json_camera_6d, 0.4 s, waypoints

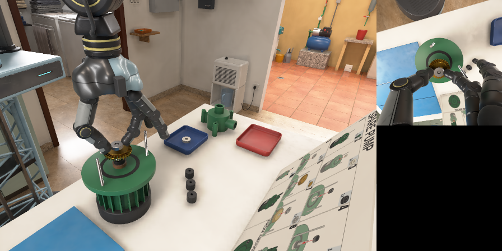R -150 30 488, -3 86 51, 79 -29 54, 22, tips 0 -25 176, 30 95 176, 0 20 178, -30 98 175. Base. Camera 467, 3 -86 -51
{"arm": {"position": [-0.150, 0.030, 0.488], "rotation": [-0.610, -0.420, 0.672, 0.792, -0.287, 0.539], "gripper": 0.022, "thumb": [0.000, -0.025, 0.176], "index": [0.030, 0.095, 0.176], "middle": [0.000, 0.020, 0.178], "ring": [-0.030, 0.098, 0.175]}, "base": [0.000, 0.000, 0.000]}

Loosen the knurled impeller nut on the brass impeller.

{"arm": {"position": [-0.150, 0.029, 0.489], "rotation": [-0.994, -0.088, 0.068, 0.103, -0.507, 0.856], "gripper": 0.007, "thumb": [0.000, -0.011, 0.171], "index": [0.030, 0.095, 0.176], "middle": [0.000, 0.004, 0.171], "ring": [-0.030, 0.097, 0.176]}, "base": [0.000, 0.000, 0.000]}
